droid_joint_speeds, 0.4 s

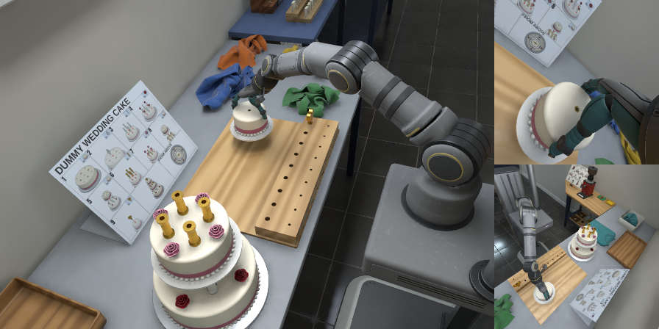R joints 16 60 -17 62 48 29 -48, 638 -234 138, 0 0 -100, 99 -16 0, 81, tips 13 -20 98, 18 98 98, 3 97 101. Torso joints 588. Base. Camera 142 634 902, 37 -60 -71, -90 -42 -11

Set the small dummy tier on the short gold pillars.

[-0.51, -0.58, -0.17, 0.66, -0.19, -0.12, 0.33, 0.00, 0.000, 0.000, 0.000, 0.000, 0.000, 0.000, 0.000, 0.000, 0.000, 0.000, 0.000, 0.000, 0.000]
